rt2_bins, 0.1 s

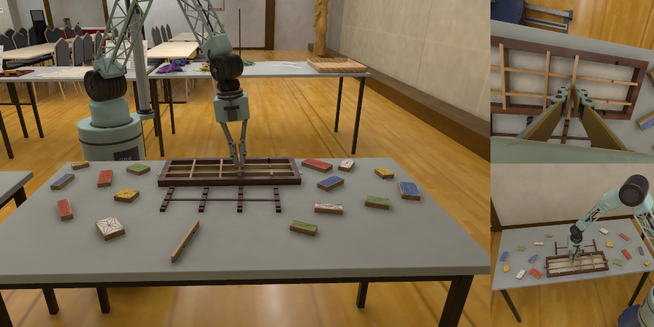R 753 140 61, 8 8 -99, 69 72 11, 7. Base. Camera 1622 -699 585, -65 65 -41, 71 71 0

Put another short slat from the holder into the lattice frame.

0 128 128 126 128 128 128 255 128 128 128
